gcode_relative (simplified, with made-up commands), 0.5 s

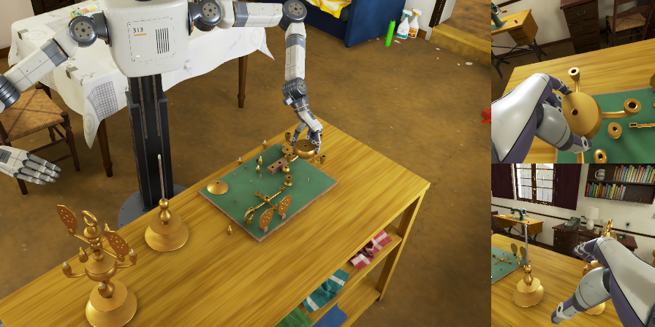R 551 -425 1178, 2 69 -72, 79 44 43, 96, tips 15 -12 123, 21 106 124, 4 106 125, -13 107 122, -28 104 102. L 506 464 983, 22 -28 -93, -78 -63 0, 55, tips 15 1 125, 15 -93 126, 6 -45 63, -10 -42 56, -22 -41 51. Base. Camera 1721 -324 2156, -68 31 -66, 38 93 4

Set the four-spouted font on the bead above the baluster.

T2 G91 G1 X17.8 Y-96.6 Z59.7 A-0.1 B-0.1 C-6.1 S39.7
T2 M100 (ring) -0.3 -0.7 -0.9
T2 M100 (little) -0.4 -0.9 -1.0
